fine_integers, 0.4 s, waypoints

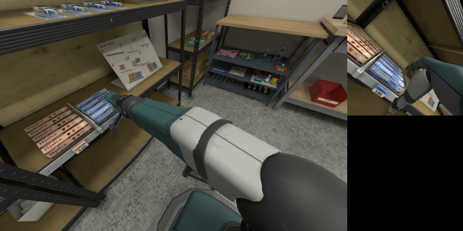R 165 662 745, 15 46 -87, 7 88 48, 96, tips 15 -12 123, 21 106 124, 4 106 125. Base. Head 35 49. Camera 4 219 1129, 54 38 -75, 58 -81 0
16549,66169,74532,1548,29194,7353,9600,1525,-1181,12293,2130,10617,12402,393,10574,12546,0,0,0,6182,8489

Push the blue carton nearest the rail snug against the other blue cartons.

15620,60073,77692,1534,29242,7237,9600,1530,-1209,12282,2122,10598,12413,400,10592,12540,0,0,0,6171,8489
